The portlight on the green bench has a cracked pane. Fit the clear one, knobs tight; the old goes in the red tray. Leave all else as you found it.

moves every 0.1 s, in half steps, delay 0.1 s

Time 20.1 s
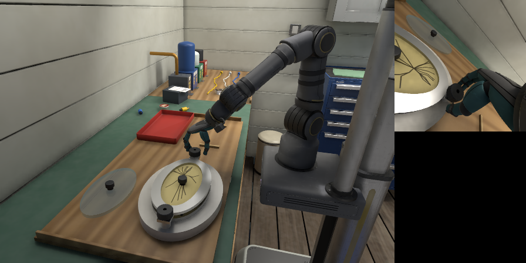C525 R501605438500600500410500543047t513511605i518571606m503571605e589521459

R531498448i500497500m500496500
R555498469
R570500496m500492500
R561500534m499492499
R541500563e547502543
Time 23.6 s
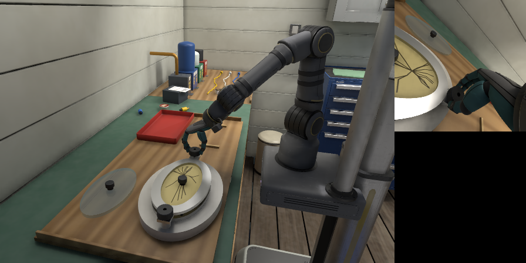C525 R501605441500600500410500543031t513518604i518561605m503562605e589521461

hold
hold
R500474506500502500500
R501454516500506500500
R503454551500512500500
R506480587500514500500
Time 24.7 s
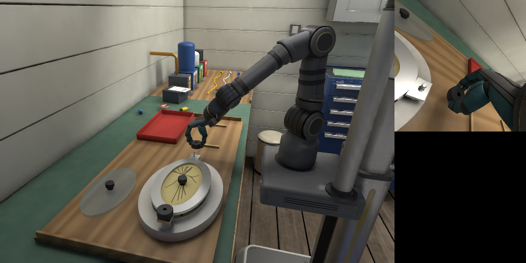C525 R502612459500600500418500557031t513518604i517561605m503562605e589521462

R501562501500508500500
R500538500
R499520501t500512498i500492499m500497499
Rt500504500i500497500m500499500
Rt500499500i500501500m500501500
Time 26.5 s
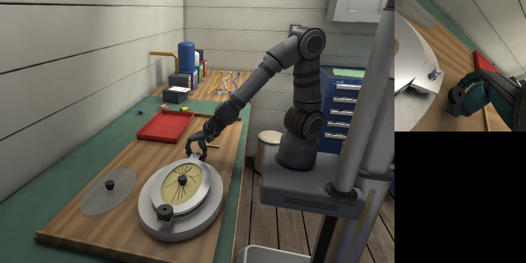C525 R502617459500600500419500559044t513511604i518568605m503568605e585521460

R490394463500486500500t500497500i500503500m500503500
R484400426500484500500t500496500i500504500m500504500
R478420396500484500500i500503500
R472448371500484500500
R470470363499484499500
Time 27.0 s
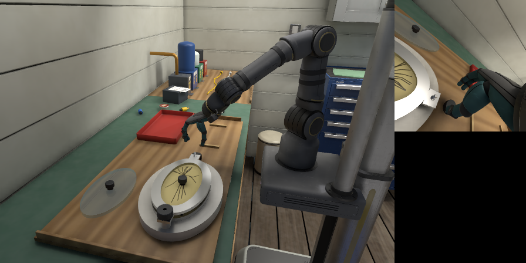C525 R499598445500600500413500550051t512508604i518571605m503571605e590521460

R469488358499486499500
R470496357500486500500
R470500357500486500500e442524431
R470500357499486501500
R469500358499486501500
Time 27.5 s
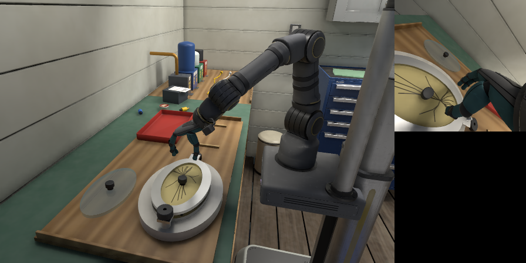C525 R491596408501600500408500538052t512507604i518571605m503571605e576525446

R470500360499488501500
R471500364499488501500
R472500371499488501500
R477502397499490501500
R482504424499492501500
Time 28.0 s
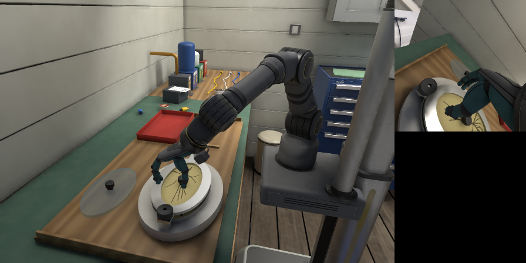C525 R485596380500600501405500530052t512507604i518571605m503571605e564538429

R491510460
R495516486
R499516499
R499514501
R499508501
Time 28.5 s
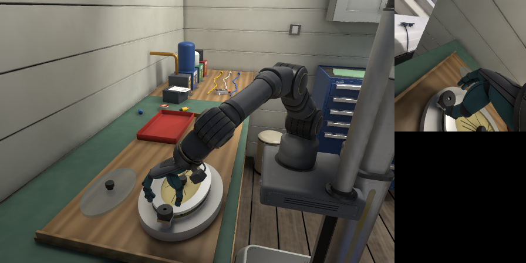C525 R483599372500600500404500528052t512507604i518571605m503571605e561543426

hold
hold
hold
R500514503t500502500i500499500
R500530503t501510500i500494500m500497500
R501538501t500503500i500498500m500498500
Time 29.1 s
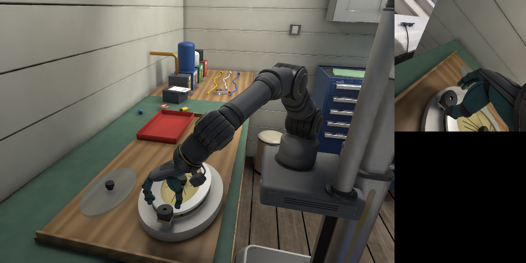C525 R483601372500600500404500528050t513508604i518571605m503571605e561543425

R501534501t500508500i500495500m500497500
R500520503t500497500i500501500m500499500
Rt500497500
R500500503
Rt500503500i500497500m500497500
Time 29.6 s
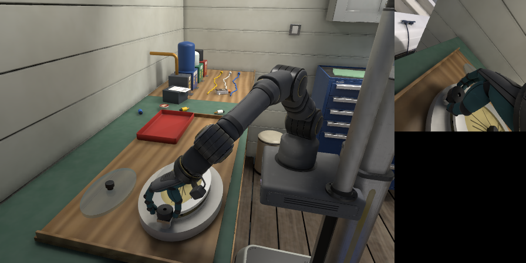C525 R483607372500600500404500528045t513511604i518568605m503569605e561544425

Rt500509500i500490500m500492500
Rt500505500i500494500m500494500
Rt500508499i500495499m500497500
Rt501518496i500491498m500496499
Rt502529491i499483495m501493498
Rt503529490i499483495m501492497
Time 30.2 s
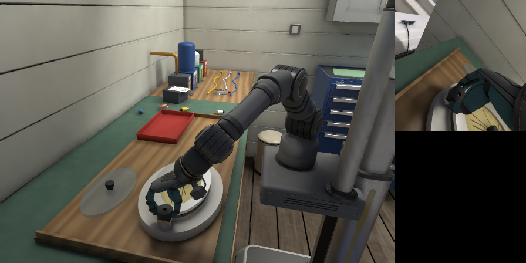C525 R484607372500600500404500528030t513519604i518561605m503562605e561544425

Rt503530489i499480494m500490497
hold
Rm500490497
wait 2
R498498504500486500500
R497498503500472500500
R498498504500456500500
R497498503500446500500
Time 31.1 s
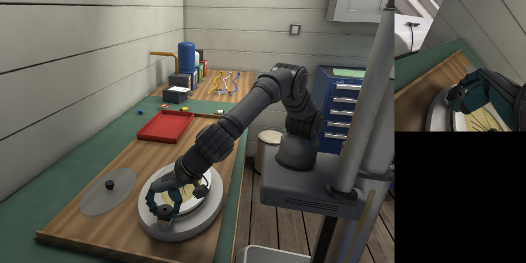C525 R484607372500600500402500517029t514519604i517561605m503561605e562541427

R497498503500430500500
R497498503500418500500
R500500503499406499500t501530489
R500500503499400499500
R500500503500402500500
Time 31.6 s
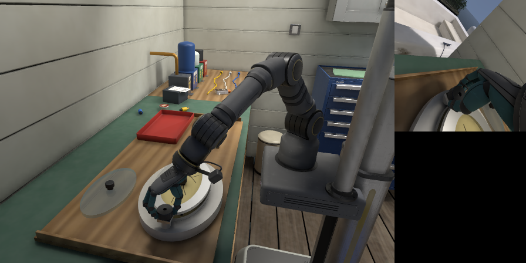C525 R484607372501600501409501458029t514519604i517561605m503561604e558536440

R499498501499410501500t500523493i500485496m501493498
R498496504497434500500t500508498i500495499m500498499
R500494506497458500500t500499500i500501500m500501500
R503492506497478500500t500499500i500501500m500501500
R510490508500486500500t499499500i500501500m500502500
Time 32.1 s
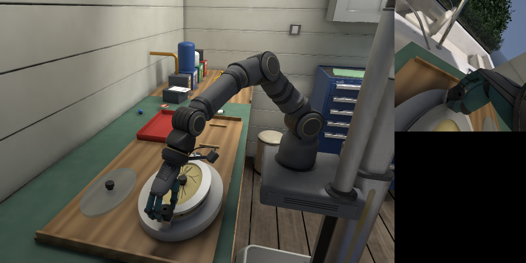C525 R484607372500600500444500417033t515517604i517562605m503562605e548541451

R525492501t499498500i500502500m500502500
R543494499t500494500i500505500m500505500
R558496507t499494500i500505500m501505500
R558498528i500504500
R538498554i501500500m502498499
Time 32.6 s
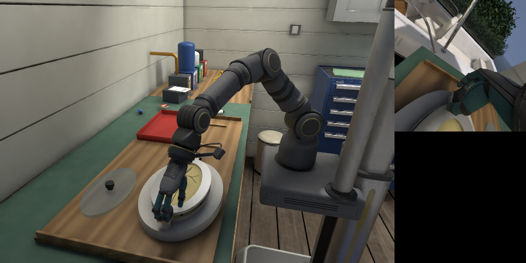C525 R491606373500600500448500415048t514511604i517569605m503574605e554536454

R512498570t499500500m501495499
R475500568i500498500m500494499
R445500553m499494500
R427504521m498498501
R430504491
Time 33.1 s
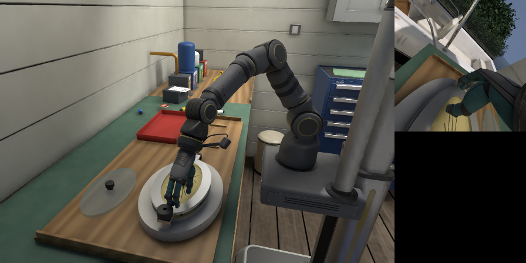C525 R490605385500600500448500415045t513511604i518568605m505568604e553535461

R449500462m498500500
R473500446i500505500
R504500442i501507500
R529500449i501507500
R549498461i502504501
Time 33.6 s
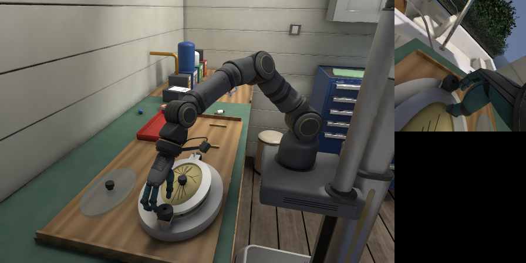C525 R482606376500600501447501415045t513511604i516569605m503568605e548541453

R558498477
R558498504i501498500
R555498528i500497500m501497500
R537498556m501495500
R511498571m501492500
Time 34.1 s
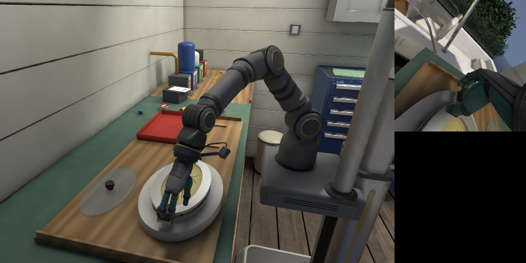C525 R494605374500600500448500415047t513511604i518569605m504573605e556534455

R474498567
R444500551m499495500
R428504519
R431504492m498500500
R449498462m499502500
